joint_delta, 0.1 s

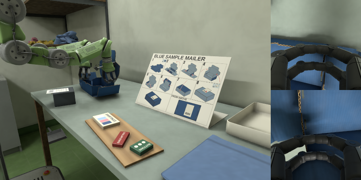R joints -10 0 64 42 49 -117 -35, 583 -69 870, 16 19 -97, 5 98 20, 0, tips 19 -6 128, 18 4 129, -18 5 129, -18 -5 128. L joints -2 -5 79 27 131 149 32, 482 133 867, -24 -19 -95, 3 98 -20, 0, tips 18 5 128, 18 -5 129, -18 -7 128, -18 4 127. Torso joints 685. Base. Camera 27 -1114 1141, 57 78 -27, 80 -60 -2

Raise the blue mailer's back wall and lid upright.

R506500520453554444538501t500513492i500480485m500478485r500521486 L502504491497504498500500t500488492i500520486m500519487r500483489 B500500500
